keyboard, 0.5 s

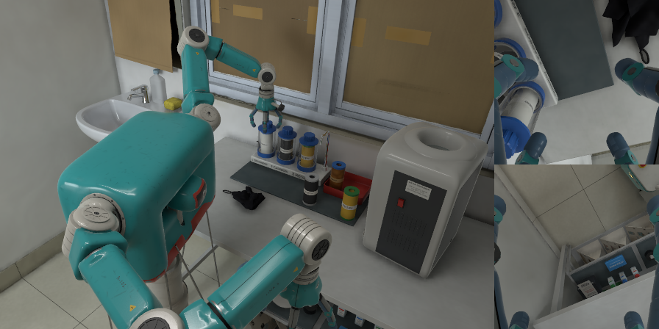R 101 699 513, 0 100 0, 33 0 95, 126, tips 0 -73 123, 72 0 123, 0 72 123, -72 0 123. L 75 733 1427, 1 100 0, -13 0 -99, 79, tips 0 46 123, 46 0 123, 0 -46 123, -47 0 123. Base. Camera 1020, 0 54 84, 100 0 0

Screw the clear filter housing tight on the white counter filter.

esc
